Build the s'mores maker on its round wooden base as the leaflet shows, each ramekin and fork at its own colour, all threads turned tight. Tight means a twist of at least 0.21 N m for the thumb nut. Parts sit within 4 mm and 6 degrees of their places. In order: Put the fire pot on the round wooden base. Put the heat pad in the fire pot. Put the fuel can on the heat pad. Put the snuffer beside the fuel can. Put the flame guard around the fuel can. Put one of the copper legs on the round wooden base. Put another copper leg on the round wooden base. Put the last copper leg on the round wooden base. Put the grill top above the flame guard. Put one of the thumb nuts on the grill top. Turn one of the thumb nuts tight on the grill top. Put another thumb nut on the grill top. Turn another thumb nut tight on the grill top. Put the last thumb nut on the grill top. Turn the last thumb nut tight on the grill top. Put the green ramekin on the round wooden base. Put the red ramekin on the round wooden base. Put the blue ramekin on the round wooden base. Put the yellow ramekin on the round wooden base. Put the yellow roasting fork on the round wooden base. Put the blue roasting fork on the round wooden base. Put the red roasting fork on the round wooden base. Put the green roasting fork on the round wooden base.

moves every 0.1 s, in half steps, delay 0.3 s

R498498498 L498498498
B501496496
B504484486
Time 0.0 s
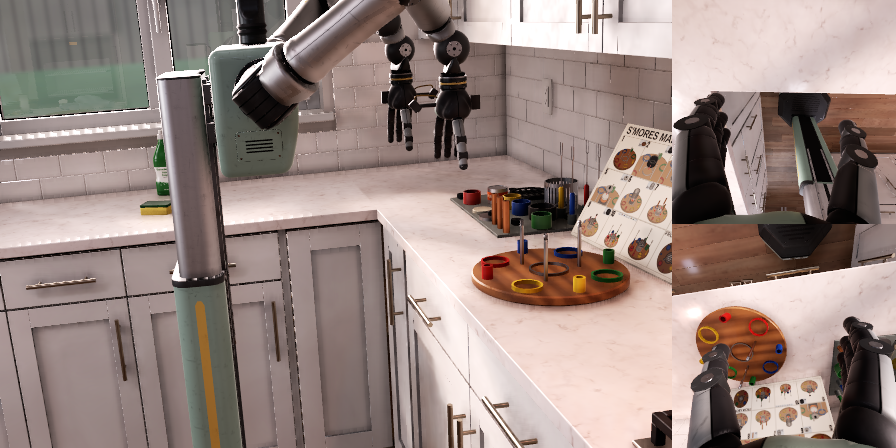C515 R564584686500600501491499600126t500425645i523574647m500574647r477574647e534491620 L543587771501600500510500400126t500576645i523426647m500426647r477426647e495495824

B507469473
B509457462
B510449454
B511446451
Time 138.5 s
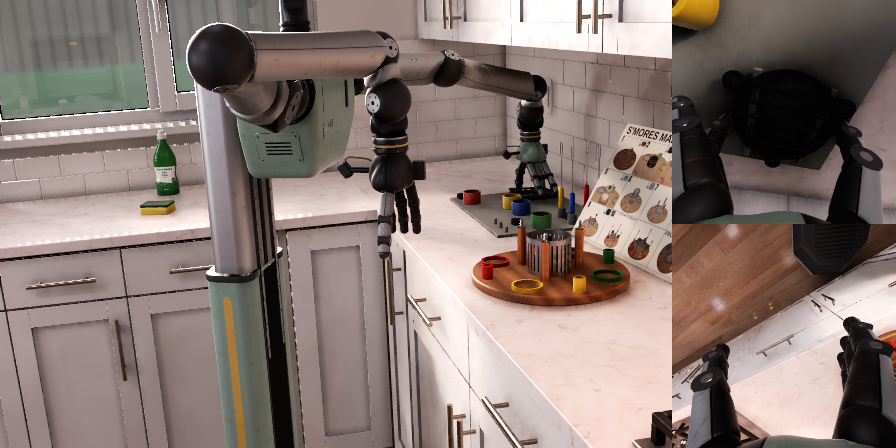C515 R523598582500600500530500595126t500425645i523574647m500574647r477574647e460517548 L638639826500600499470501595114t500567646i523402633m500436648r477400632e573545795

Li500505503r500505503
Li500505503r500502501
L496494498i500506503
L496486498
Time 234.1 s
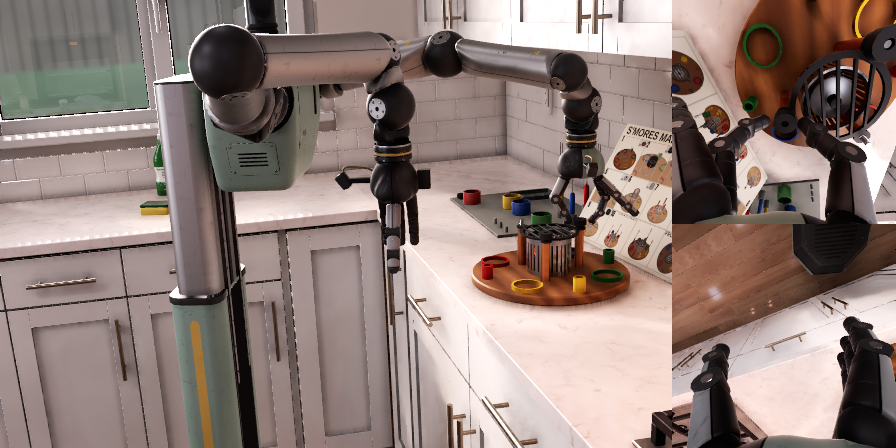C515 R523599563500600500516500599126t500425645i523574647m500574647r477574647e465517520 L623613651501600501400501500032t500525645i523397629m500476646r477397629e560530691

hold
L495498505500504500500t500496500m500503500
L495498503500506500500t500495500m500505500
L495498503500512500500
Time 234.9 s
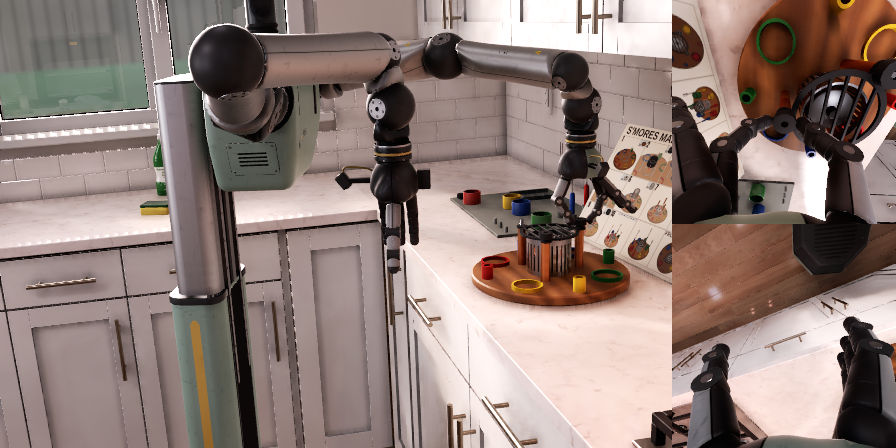C515 R523599563500600500516500599126t500425645i523574647m500574647r477574647e465517520 L623614652501600501401501487025t500522645i523397629m500480646r477397629e560530691

L495498505500614500500t500491497i500506505m500511496r500507505e497472505
L497498505500616502500t500491497i500506505m500513496r500506505
L497498503500614502500t500489496i500507505m500515495r500507505e496490493
L495498503500614500500i500506504r500507504e499502496
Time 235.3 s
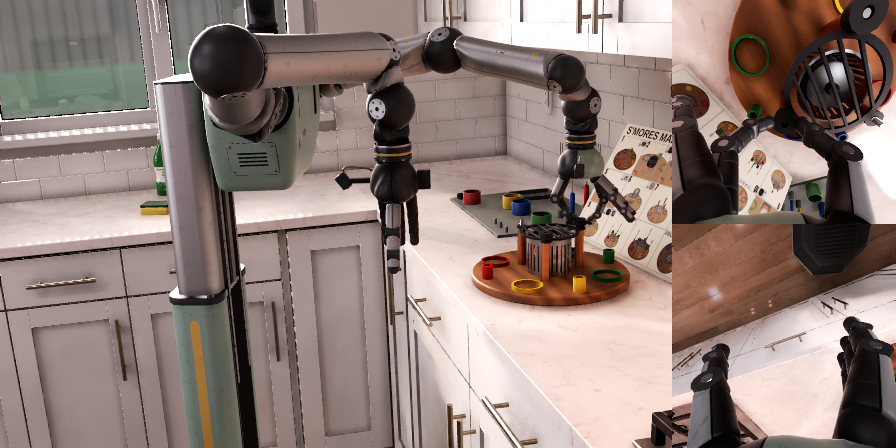C515 R523599563500600500516500599126t500425645i523574647m500574647r477574647e465517520 L623614651501600501412501547021t500521645i523402633m500482645r477402634e560527692

L495498503500614500500t500490497m500514495r500505503e500506498
L497498503500614500500i500504503r500504503e498504491
L495498503500614500500i500504502m500513496r500506503e498502491
L495498503500614500500t500491497i500503502m500512496r500504502e499502496
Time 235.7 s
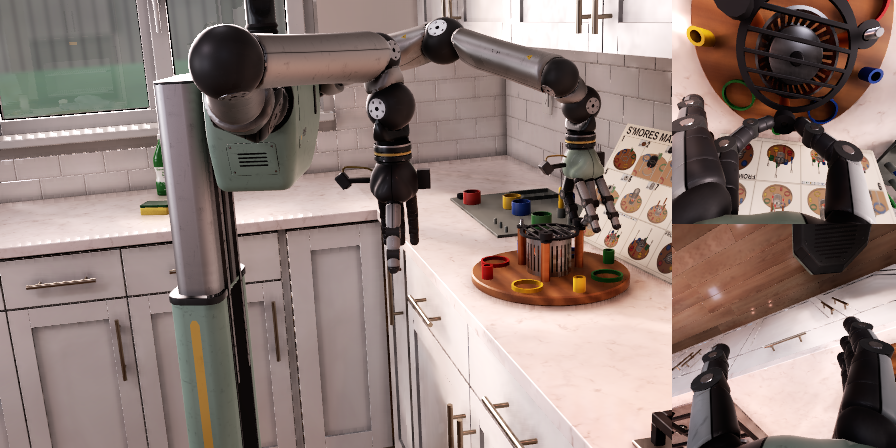C515 R523599563500600500516500599126t500425645i523574647m500574647r477574647e465517520 L623614651501600501480499598021t500520644i523410639m500482645r477411640e560522693

L495498503500612500500i500501500r500501500e499502496
L495498505500614500500t500491497i500502501m500511496r500502501e500506494
L495498505500614500500i500501501m500510497r500503501e499506489
L495498505502616500500t500492498i500503501e498504491
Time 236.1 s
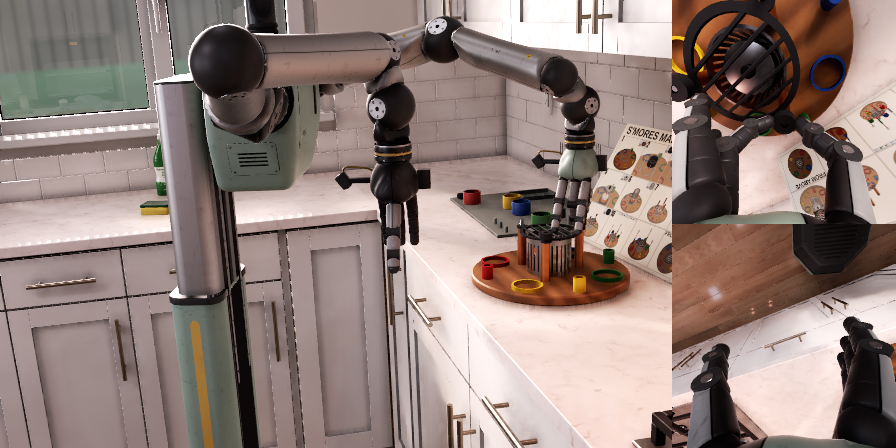C515 R523599563500600500516500599126t500425645i523574647m500574647r477574647e465517520 L623614652501600500563499578021t500521645i523415642m500482646r477417643e560522694

L495498503500616500500i500501500r500503501e498502491
L495498503500614500500i500499499r500503501e498502491
L495498505500616500500i500502501m500509497e498502491
L495498505500614500500t500493498i500504502m500508498e500506494
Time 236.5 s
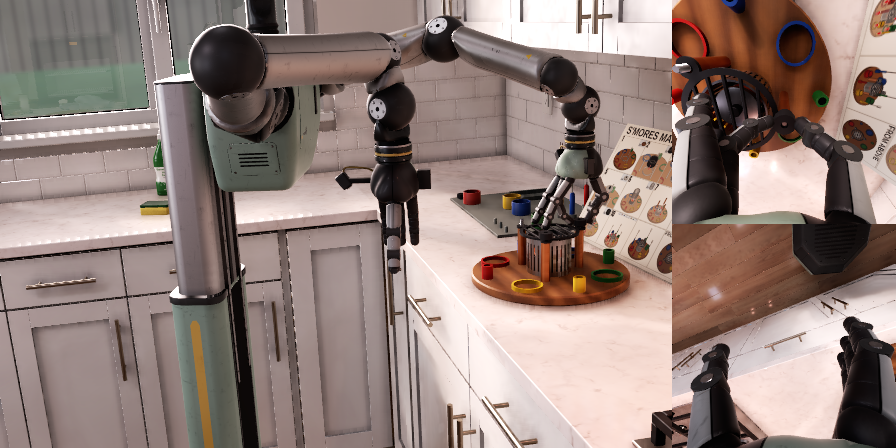C515 R523599563500600500516500599126t500425645i523574647m500574647r477574647e465517520 L623614652501600501600499502021t500521645i523416643m500482646r477420644e560521694

L497498503500612500500i500503502m500506498e500508494
L497498503500614500500t500493498i500502501e498504491
L495498505500614500500t500494498m500505498r500499500e499506489
L495498505500614500500i500498499r500497499e500510492
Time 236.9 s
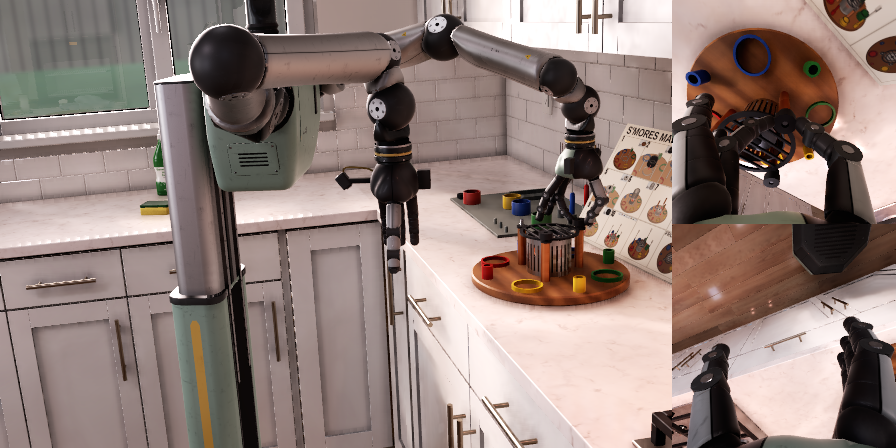C515 R523599563500600500516500599126t500425645i523574647m500574647r477574647e465517520 L623614652501600500566500424021t500522645i523418644m500482646r477422645e560521694

L497500503500614500500t500495498i500498498m500504498r500496498
L497500505500614500500i500498498r500496498
L495498505500606500500t500494498i500499499m500507498r500498499
L497498505500564500500t500492497i500501500m500511497r500501500e498500491
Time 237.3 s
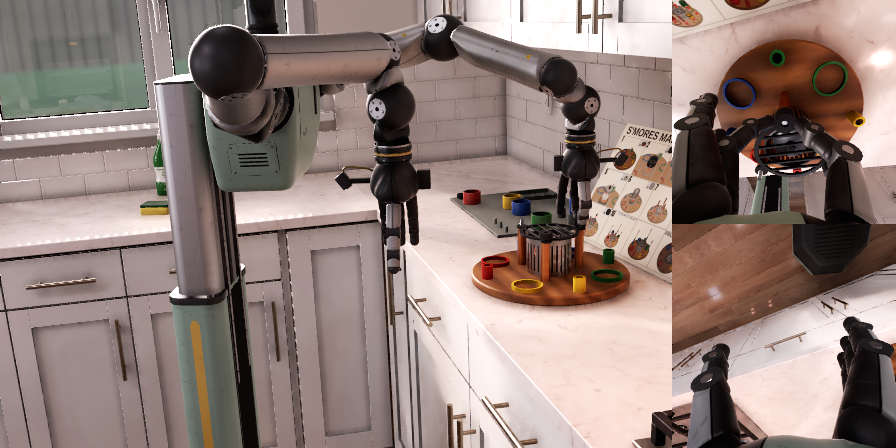C515 R523599563500600500516500599126t500425645i523574647m500574647r477574647e465517520 L623614652501600500484500401022t500521645i523420644m500481646r477421645e560521694

L497498505500522500500t500490497i500502501m500513496r500503501
Li500503502
L497498505500500500500r500502501
Lt500492497i500502501m500511496
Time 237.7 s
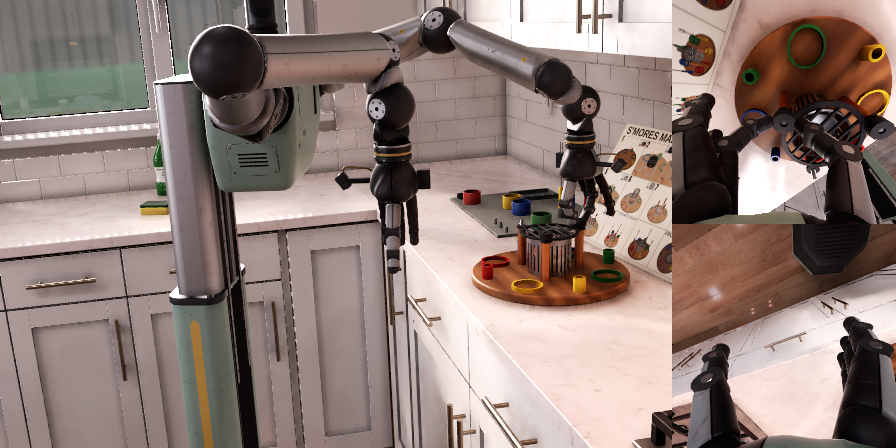C515 R523599563500600500516500599126t500425645i523574647m500574647r477574647e465517520 L623614651501600500423501436022t500521645i523418643m500481646r477418643e558517693

L497498505500498500500t500494498m500508497
L497498505500494500500t500498499i500500499m500503499r500499500
L497498505500482500500t500501500i500498499m500499500
L497498505500444500500
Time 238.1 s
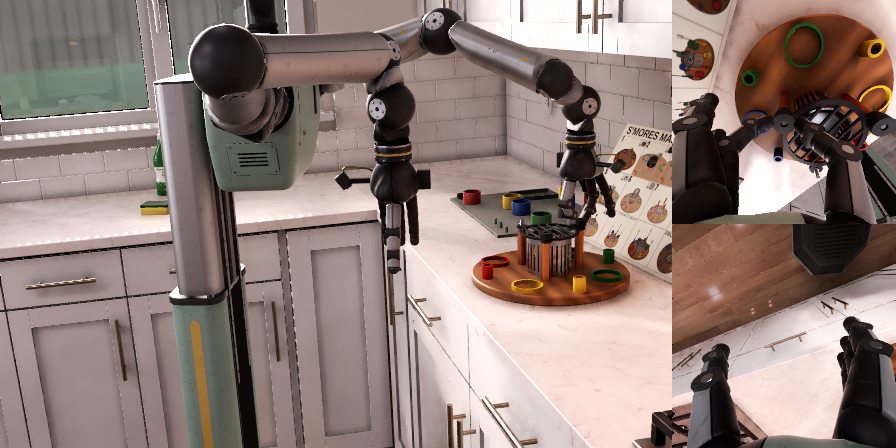C515 R523599563500600500516500599126t500425645i523574647m500574647r477574647e465517520 L623614652501600500422501438021t500520645i523421645m500481646r477421644e558517693

L497498503500404500500t500501500i500499500m500499500e509544496
L497498503498388500500t500501500m500499500
L497500505500386500500t500502500m500498500
L497498505500386500500t500502500
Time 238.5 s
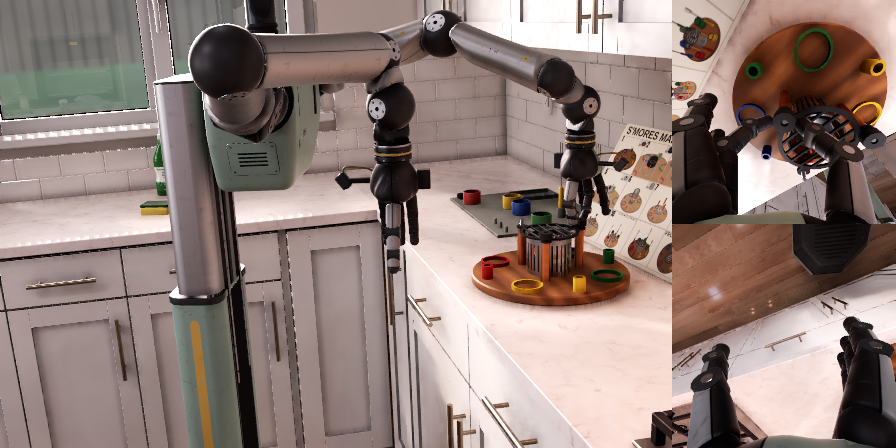C515 R523599563500600500516500599126t500425645i523574647m500574647r477574647e465517520 L623614652501600500444501417024t500522645i523420644m500480646r477420644e559519693

L495498503500386500500
L495500503500388500500i500495497r500495497
L493500502500388500500e497514487
L493498502500388500500i500488493m500499500r500488493e498500493
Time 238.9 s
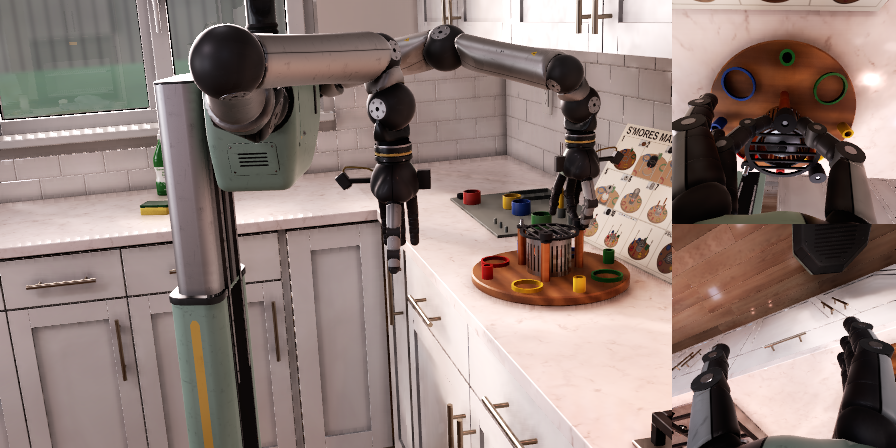C515 R523599563500600500516500599126t500425645i523574647m500574647r477574647e465517520 L623614652501600500527500404029t500524645i523420644m500478646r477420644e561526694

L495496503500388498500t500501500i500488493r500488492e498500493
L495498503500386498500i500489493r500488492e496500491
L495500503500386500500i500490493m500499500r500491493e497504489
L495498503498388500500i500492494r500494495e495504488
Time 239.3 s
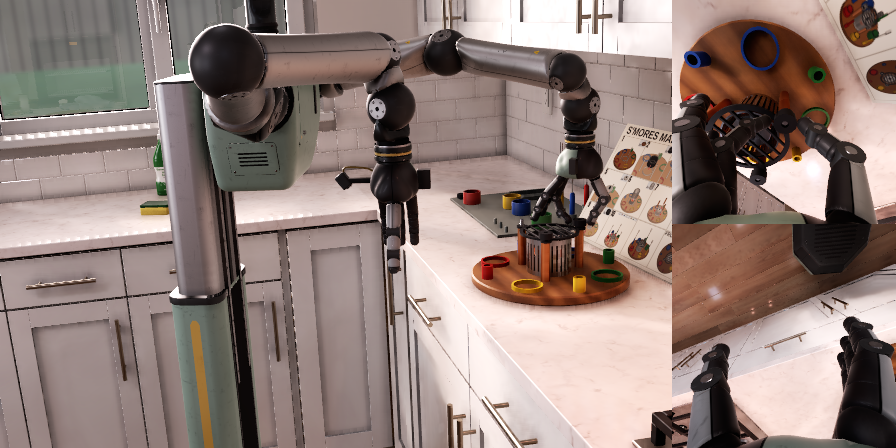C515 R523599563500600500516500599126t500425645i523574647m500574647r477574647e465517520 L623614652501600500590499457030t500525645i523412639m500477646r477412640e561529693

L495498503498388500500i500494495r500495496e496504491
L497498503500388500500r500496497e499504489
L497500503500386500500r500497498e497506487
L497498503500388498500e498504491
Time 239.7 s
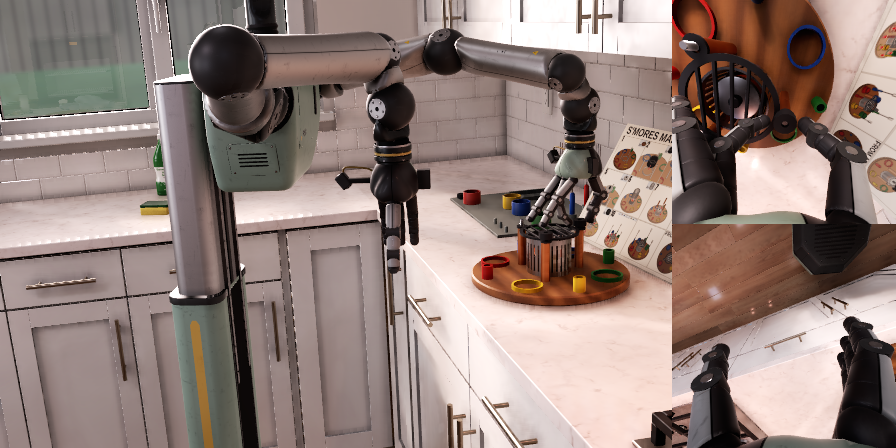C515 R523599563500600500516500599126t500425645i523574647m500574647r477574647e465517520 L623614652501600501591499541032t500526645i523399631m500476646r477401632e561528693

L495498503498386500500i500498498e499506496
L495498503498388500500e500510494
L497500505500388500500e497504489
L497498505500386500500e497504489
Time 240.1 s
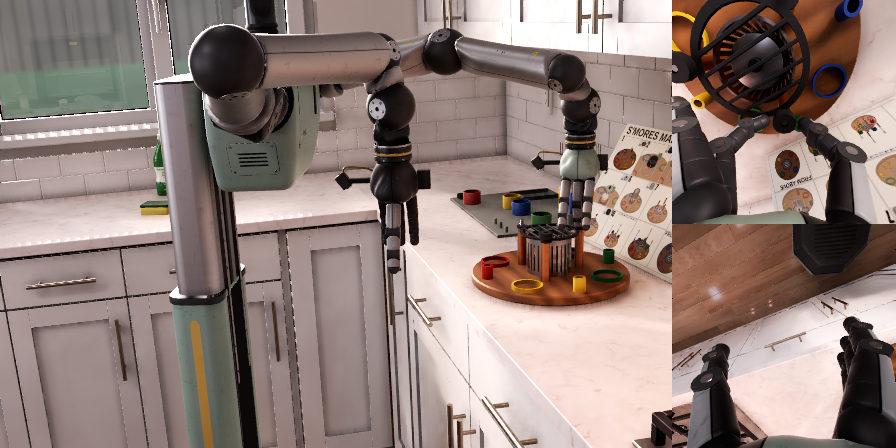C515 R523599563500600500516500599126t500425645i523574647m500574647r477574647e465517520 L623614651501600501528499596032t500526645i523399631m500476646r477397629e560528692

L497498505500386500500e498504491
L497500503499384498500e498508493
L497498503500386498500e500504494
L497498505498390500500
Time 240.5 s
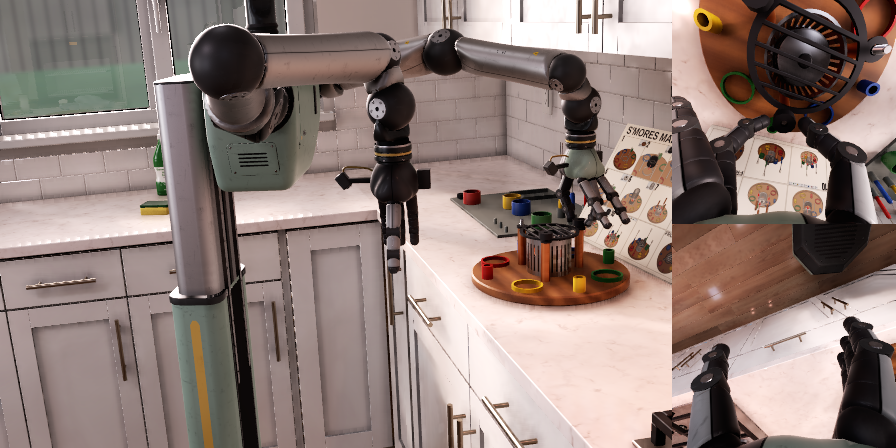C515 R523599563500600500516500599126t500425645i523574647m500574647r477574647e465517520 L623614652501600501446500584032t500526645i523399631m500476646r477398629e560528692

L497498505498396500500e498514491
L495500505500434500500
L495498505500476500500
hold
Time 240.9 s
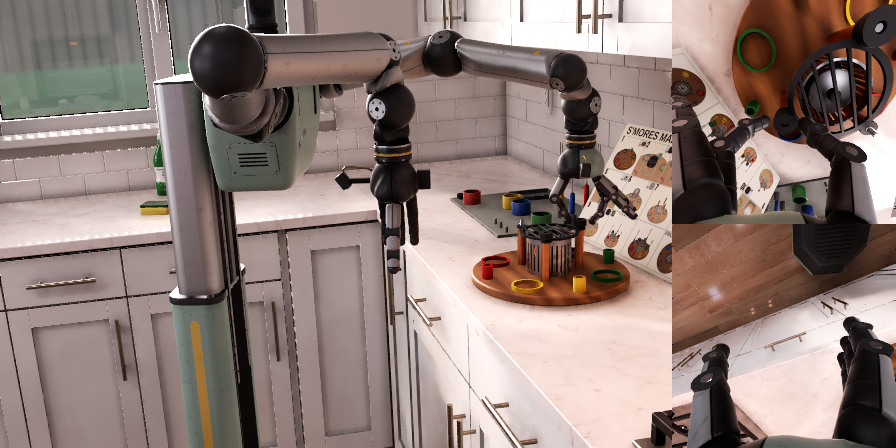C515 R523599563500600500516500599126t500425645i523574647m500574647r477574647e465517520 L623614652501600500401501514032t500526645i523399631m500476646r477398629e560529692

hold
L495498503500504500500t500498500i500498498m500501500
L495498503500506500500t500495500m500504500
L495498503500512500500t500495500
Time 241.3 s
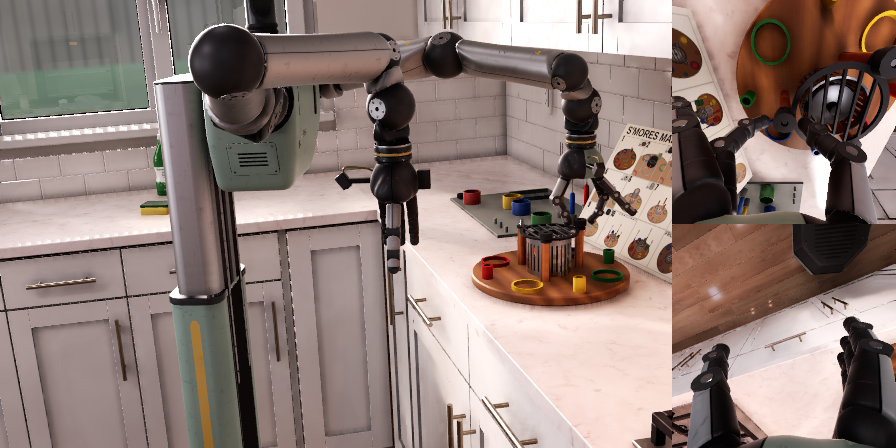C515 R523599563500600500516500599126t500425645i523574647m500574647r477574647e465517520 L623614652501600500400501494032t500526645i523399631m500476646r477398629e560530691

L495498503500524500500t500495500i500498498m500504500
L495498503500562500500t500497500m500504500
L495498503500598500500t500500499m500504501
L497498505500612500500t500494498i500498498m500508498r500501501e498472508
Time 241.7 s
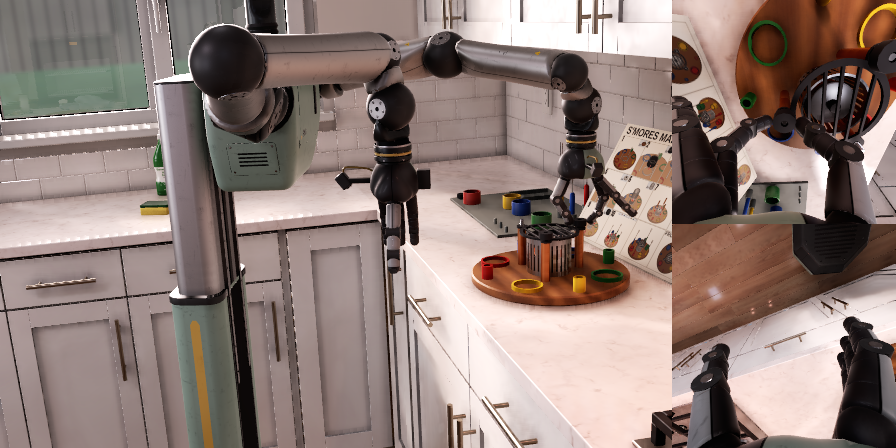C515 R523599563500600500516500599126t500425645i523574647m500574647r477574647e465517520 L623614652500600501400500502025t500522645i523399631m500479646r477398629e560530691

L495500505500616500500t500483493i500501500m500522490r500505504
L495500505500618500500t500474489i500504503m500534481r500506505
L495498503500616502500i500506504m500534481r500506505e497494495
L495498503500614502500i500505503r500506505
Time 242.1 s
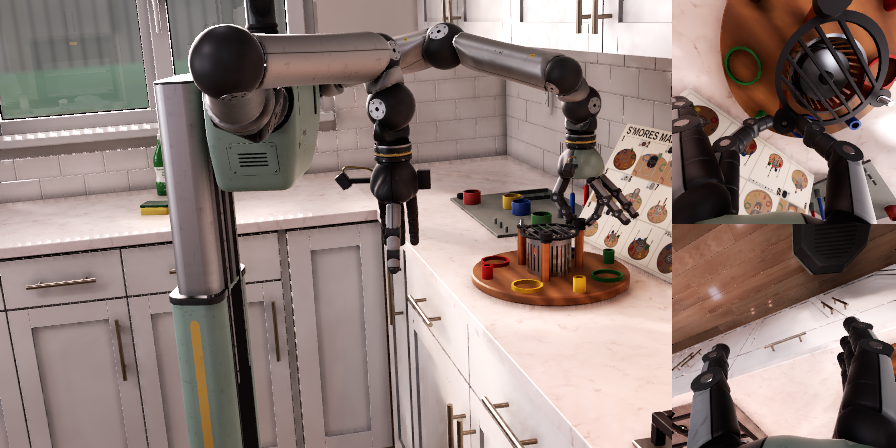C515 R523599563500600500516500599126t500425645i523574647m500574647r477574647e465517520 L623614651501600501426500568022t500521645i523400632m500481647r477398630e560525692

L495498503500614500500t500477490i500503502m500533482r500506505e499500496
L495498503500618500500m500533483r500507505e499504496
L493498502500614500500t500478490m500532483r500507504e500508494
L493496502500614500500i500498499r500506504e500506494
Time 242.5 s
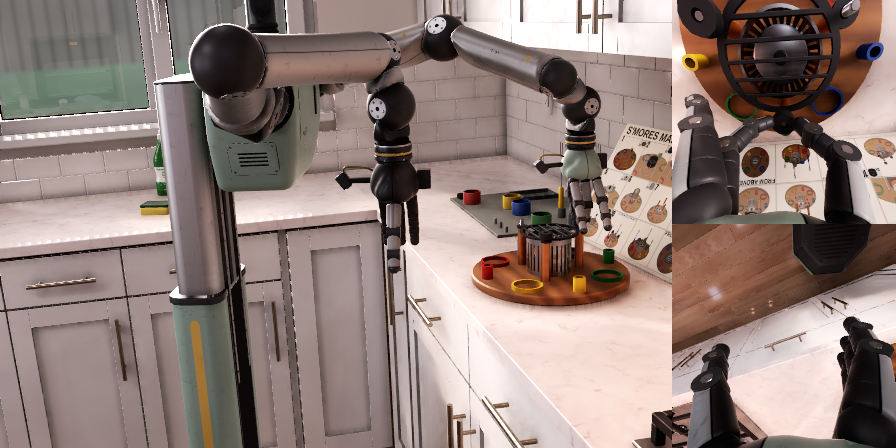C515 R523599563500600500516500599126t500425645i523574647m500574647r477574647e465517520 L623614652501600501506499600019t500519644i523411640m500482646r477405636e559521693

L493498502500614502500m500532484r500506504e498504491
L493498502500610500500r500506503e498502491
L493496502500610500500t500478491r500503501e500506494
L493498502500610500500e500506494
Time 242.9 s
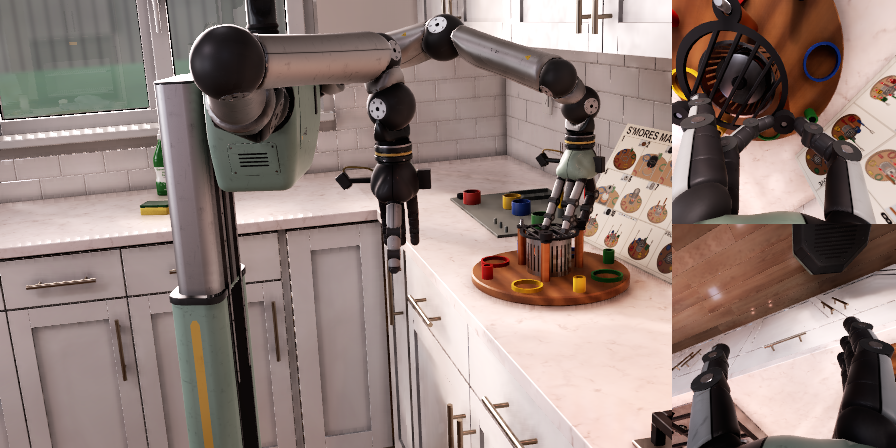C515 R523599563500600500516500599126t500425645i523574647m500574647r477574647e465517520 L623614652501600500581499559019t500519644i523413641m500482646r477413641e559521694

L493498502500608500500m500531484r500503501e500504494
L493498502500576500500r500505502
L493498502500532500500t500478491m500529485
L493498502500506500500
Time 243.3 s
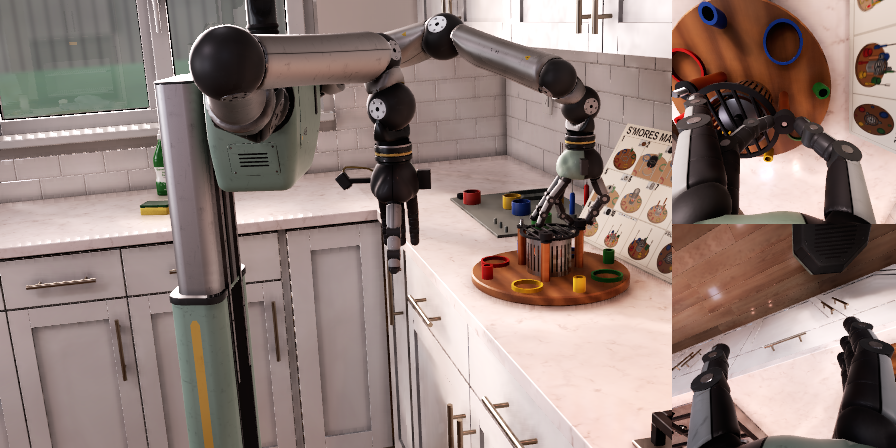C515 R523599563500600500516500599126t500425645i523574647m500574647r477574647e465517520 L623614652501600500598499480020t500520645i523411640m500483646r477417643e559520694

hold
hold
L493498502500532500500t500479491e501516490
L495498503502566500500e502526490
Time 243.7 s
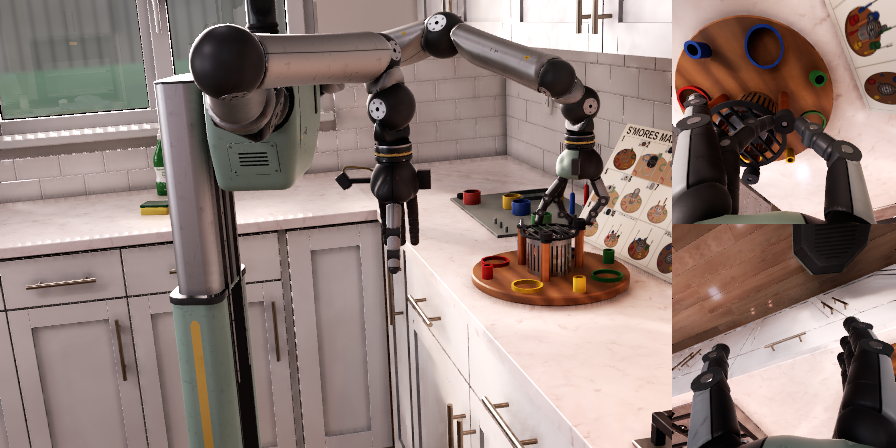C515 R523599563500600500516500599126t500425645i523574647m500574647r477574647e465517520 L623614652501600500590499456020t500520645i523411640m500483646r477422645e559519694

L495498503500576502500e502524490
L495498503500570502500e501518490
L495498503500546500500
hold
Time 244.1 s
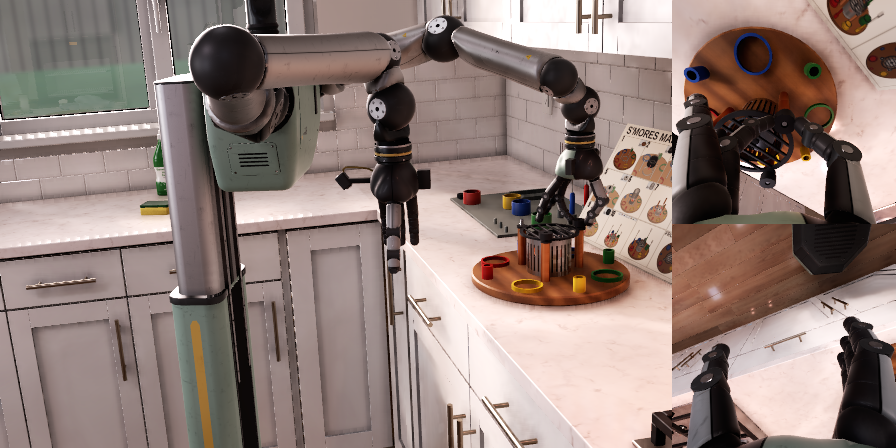C515 R523599563500600500516500599126t500425645i523574647m500574647r477574647e465517520 L623614652501600501572499430020t500520645i523411640m500482646r477422645e560521694

hold
L495498503500528500500e501518490
L495498503500558500500e501518490
L495498503500568500500
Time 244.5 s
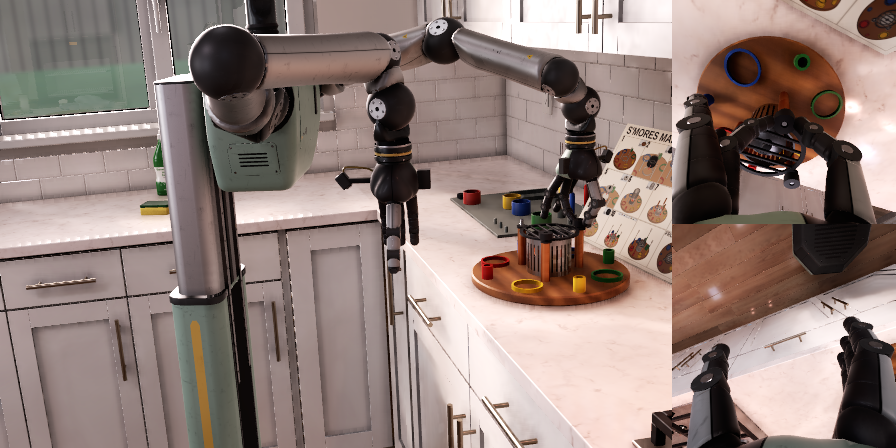C515 R523599563500600500516500599126t500425645i523574647m500574647r477574647e465517520 L623614652501600500550500414020t500520645i523411640m500482646r477422645e560522694

L495498503500564500500e498506491
L495498503500540500500
hold
L493498504t500478491m500532484
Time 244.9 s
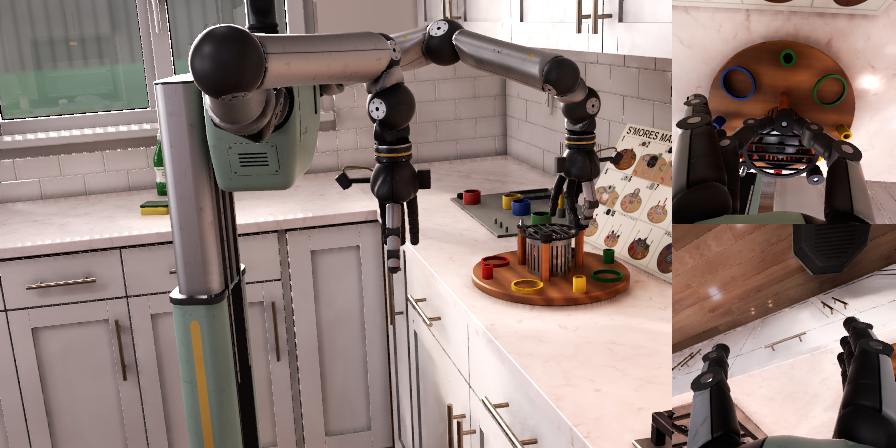C515 R523599563500600500516500599126t500425645i523574647m500574647r477574647e465517520 L623614652501600500513500401020t500520645i523411640m500482646r477422645e560523694

hold
hold
L491498504502518500500
L491498504502532500500e499510489
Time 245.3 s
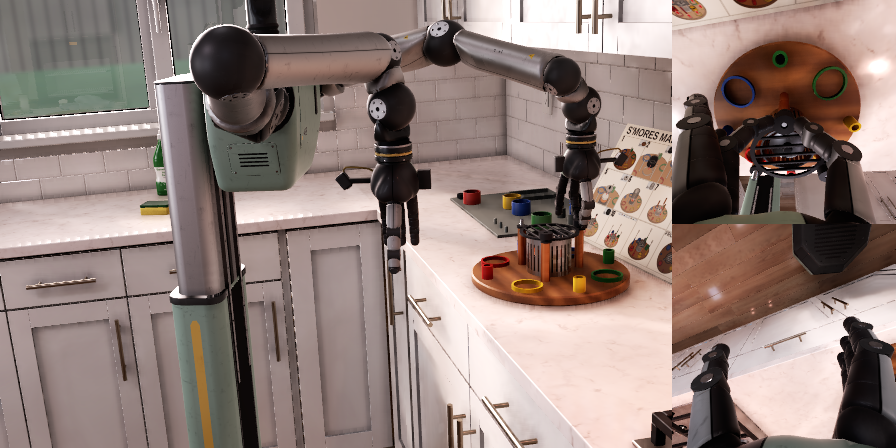C515 R523599563500600500516500599126t500425645i523574647m500574647r477574647e465517520 L624614652501600500502500400021t500520645i523411640m500482646r477422645e560524694

L491498504500522502500
L488498505500508502500m500529485
hold
Lt500479491m500528486
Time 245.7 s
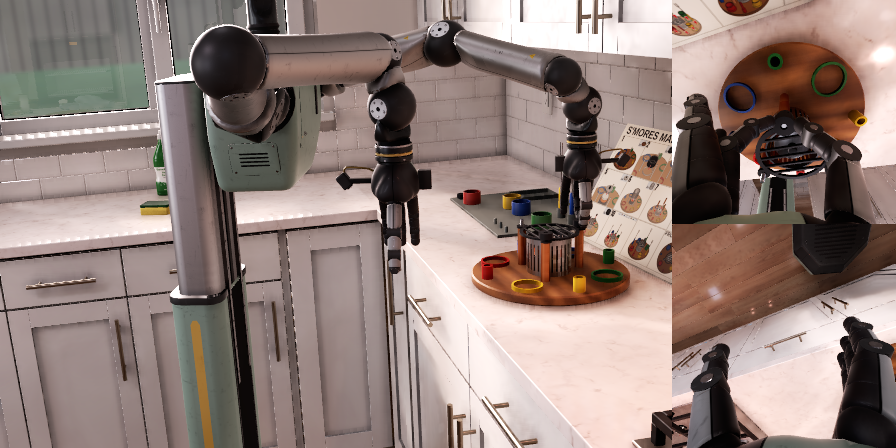C515 R523599563500600500516500599126t500425645i523574647m500574647r477574647e465517520 L624614652501600501488501401019t500520645i523411640m500483646r477422645e560524693

hold
Lt500480492m500527487
L488498505500506500500
L488498505500534502500
L488498505500558502500e498504491
L488498505500544500500e500508494
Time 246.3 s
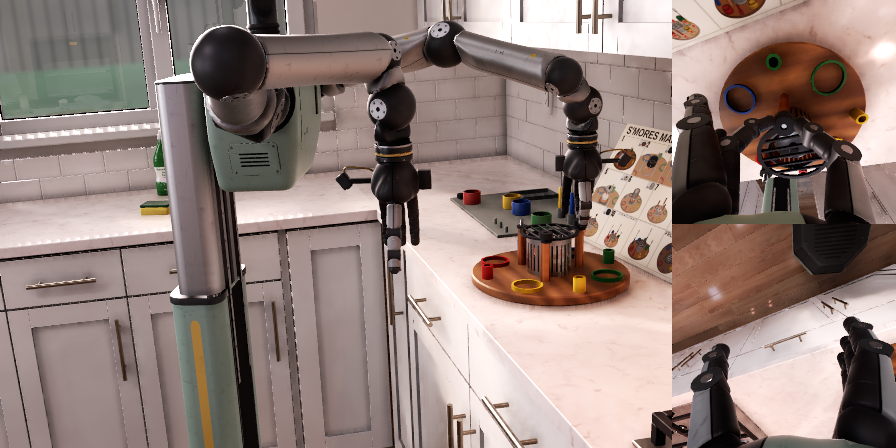C515 R523599563500600500516500599126t500425645i523574647m500574647r477574647e465517520 L624614652501600501487501401019t500520645i523411640m500483646r477422645e560524693

L490498506
hold
Lt500481492m500526487
hold
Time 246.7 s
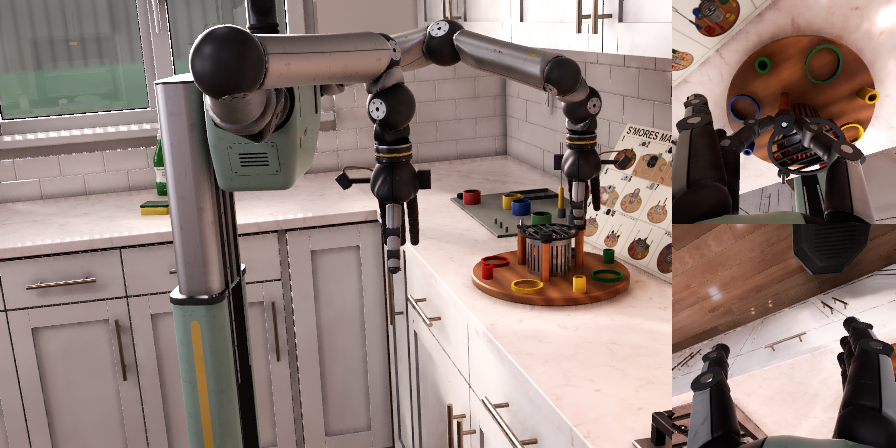C515 R523599563500600500516500599126t500425645i523574647m500574647r477574647e465517520 L624614651501600500459501409019t500520645i523411640m500483646r477422645e560523694

hold
Lt500490497m500514495
Lt500500501m500501500
Lt500501500m500499500
hold
Lt500501499
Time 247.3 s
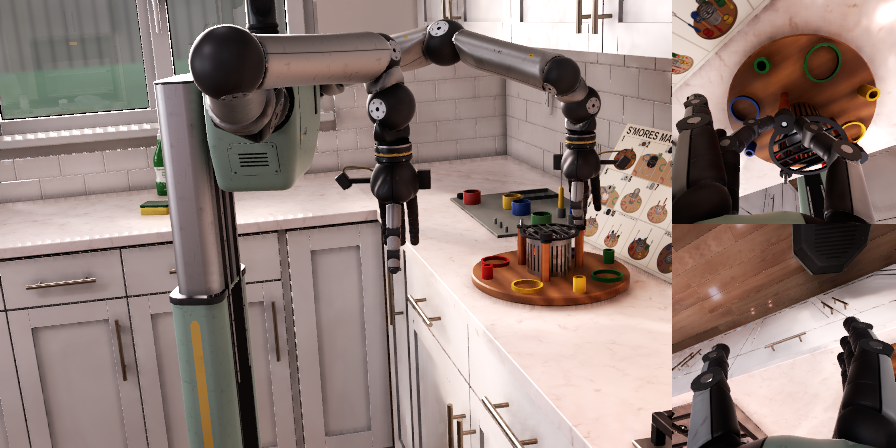C515 R523599563500600500516500599126t500425645i523574647m500574647r477574647e465517520 L623614652501600500458501409020t500520645i523411640m500482646r477422645e560523694

Lm500500499
Lt500505500i500499499m500496500r500498499
Lt500508500i500493495m500491500r500488494
Lt500507500r500483491
Lt500504499i500492494m500495500r500484490
Li500494495m500499500r500489492
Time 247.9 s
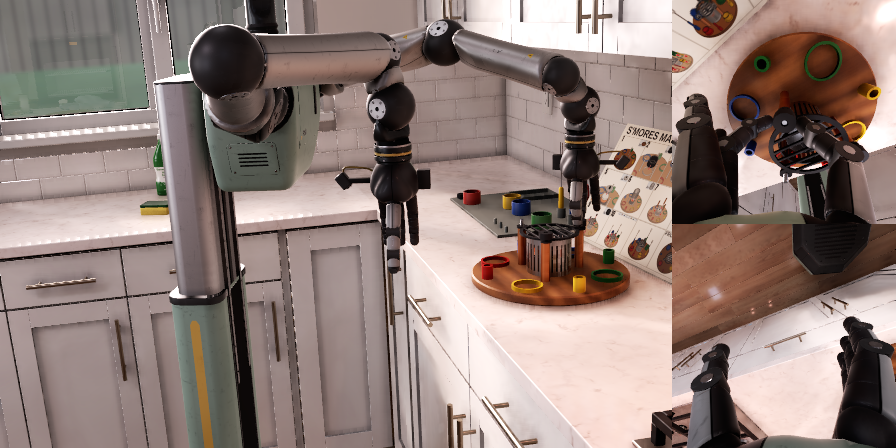C515 R523599563500600500516500599126t500425645i523574647m500574647r477574647e465517520 L623614652501600500458501409026t500523645i523411640m500480646r477422645e560523694

Lr500493494
Li500496497r500492493
hold
Li500496496r500496496
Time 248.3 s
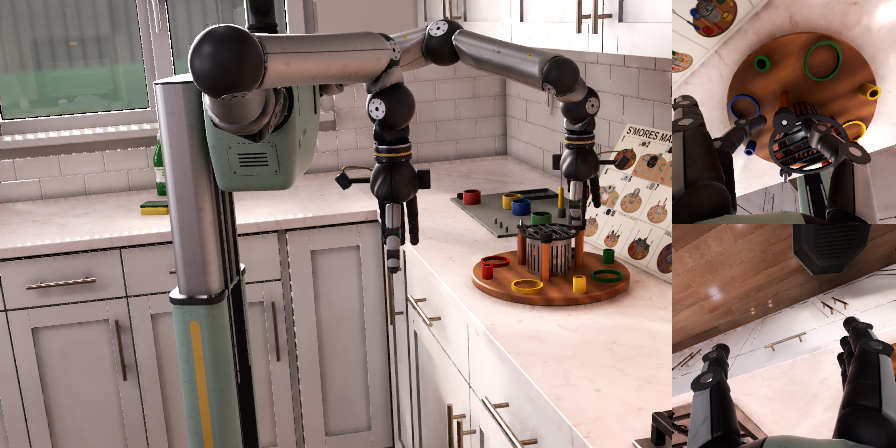C515 R523599563500600500516500599126t500425645i523574647m500574647r477574647e465517520 L623614652501600500458501409039t500529645i523403634m500472646r477405636e560523694

Li500496497r500496496
hold
Lr500496496
hold
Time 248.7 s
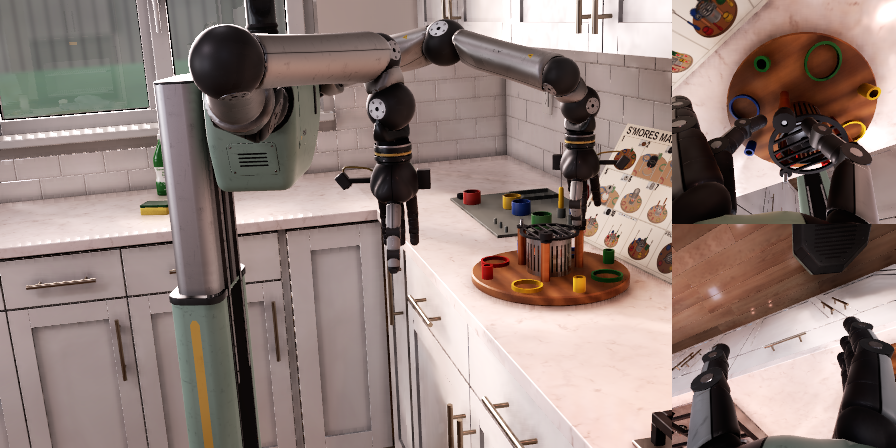C515 R523599563500600500516500599126t500425645i523574647m500574647r477574647e465517520 L623614652501600500458501409039t500530644i523400632m500473646r477400632e560523694

L498498501
hold
hold
hold
Lt500498500m500503500r500496497
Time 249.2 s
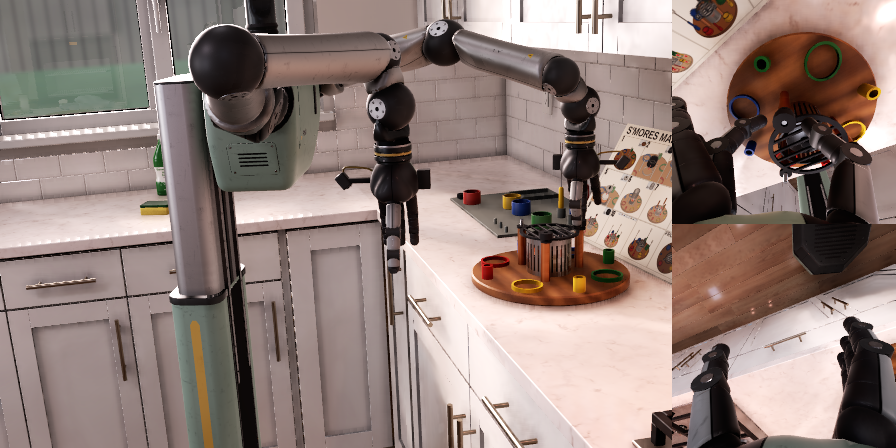C515 R523599563500600500516500599126t500425645i523574647m500574647r477574647e465517520 L623614652501600500458501409039t500530644i523398629m500473646r477401632e560523694

L497500503500498500500
Lt500490498i500504503m500515496r500499499
L497498503500496500500t500499500i500499500m500501500r500499499
L497498505500496500500t500498500i500499499m500503500
L495498503500494500500t500501501m500496501
